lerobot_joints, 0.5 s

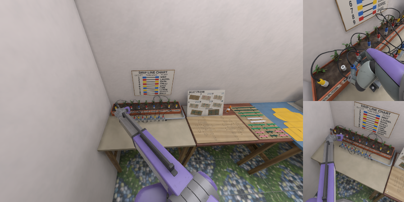R joints -24 79 211 -45 -45 134, 849 266 127, 63 41 -66, 40 -90 -17, 0, tips 18 37 104, 19 59 104, 7 33 70, -8 29 63, -17 31 56. Torso joints 704. Base. Camera 39 153 893, 74 -17 -64, -23 -97 0
{"j1.pos": -24.5, "j2.pos": 78.7, "j3.pos": 211.1, "j4.pos": -45.4, "j5.pos": -45.4, "j6.pos": 134.1, "grip.pos": 0, "thumb_x.pos": 17.6, "thumb_y.pos": 37.3, "thumb_z.pos": 103.9, "index_x.pos": 19.1, "index_y.pos": 59.3, "index_z.pos": 103.6, "middle_x.pos": 6.9, "middle_y.pos": 32.5, "middle_z.pos": 69.6, "ring_x.pos": -7.6, "ring_y.pos": 28.5, "ring_z.pos": 63.4, "little_x.pos": -16.9, "little_y.pos": 31.2, "little_z.pos": 56.0, "t1.pos": 703.8, "forward.pos": 0.0, "left.pos": 0.0, "turn_left.pos": 0.0}

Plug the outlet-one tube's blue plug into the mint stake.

{"j1.pos": -23.3, "j2.pos": 77.6, "j3.pos": 269.2, "j4.pos": -49.4, "j5.pos": -40.9, "j6.pos": 139.0, "grip.pos": 1, "thumb_x.pos": 20.7, "thumb_y.pos": 59.3, "thumb_z.pos": 87.9, "index_x.pos": 23.4, "index_y.pos": 39.1, "index_z.pos": 88.5, "middle_x.pos": 6.9, "middle_y.pos": 32.7, "middle_z.pos": 69.6, "ring_x.pos": -7.9, "ring_y.pos": 28.7, "ring_z.pos": 62.3, "little_x.pos": -16.8, "little_y.pos": 31.5, "little_z.pos": 56.7, "t1.pos": 703.8, "forward.pos": -0.1, "left.pos": -0.2, "turn_left.pos": 0.0}
